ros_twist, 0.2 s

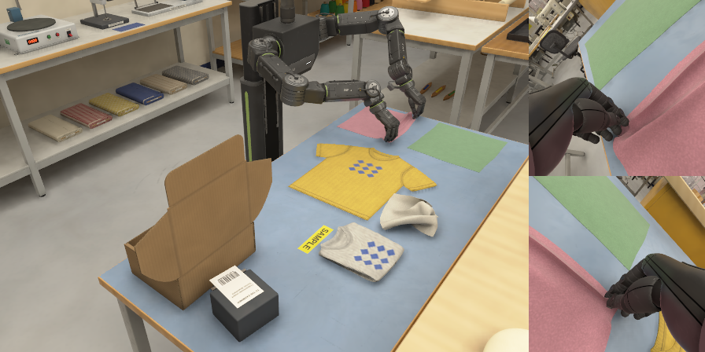R 620 -99 13, 1 0 -100, 100 0 1, 0, tips 12 39 104, 19 44 106, 3 43 106, -11 38 103, -23 40 92. L 613 130 12, 0 0 -100, -100 0 0, 0, tips 12 -48 101, 18 -42 105, 4 -39 104, -11 -38 103, -24 -40 92. Base. Camera 1295 -1592 882, -56 63 -55, 76 64 -4

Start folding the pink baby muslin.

right_twist: {linear: {x: 0.000, y: -0.002, z: 0.004}, angular: {x: 0.00, y: 0.00, z: 0.00}}
right_gripper: {position: 0.000}
right_thumb: {thumb_x: 0.000, thumb_y: 0.000, thumb_z: 0.000}
right_index: {index_x: 0.000, index_y: 0.000, index_z: 0.000}
right_middle: {middle_x: 0.000, middle_y: 0.000, middle_z: 0.000}
right_ring: {ring_x: 0.000, ring_y: 0.000, ring_z: 0.000}
right_little: {little_x: 0.000, little_y: 0.000, little_z: 0.000}
left_twist: {linear: {x: 0.000, y: 0.000, z: 0.006}, angular: {x: 0.00, y: 0.00, z: 0.00}}
left_gripper: {position: 0.000}
left_thumb: {thumb_x: 0.000, thumb_y: 0.000, thumb_z: 0.000}
left_index: {index_x: -0.001, index_y: -0.006, index_z: 0.002}
left_middle: {middle_x: 0.000, middle_y: 0.000, middle_z: 0.000}
left_ring: {ring_x: 0.000, ring_y: 0.000, ring_z: 0.000}
left_little: {little_x: 0.000, little_y: 0.000, little_z: 0.000}
cmd_vel: {linear: {x: 0.000, y: 0.000}, angular: {z: 0.00}}
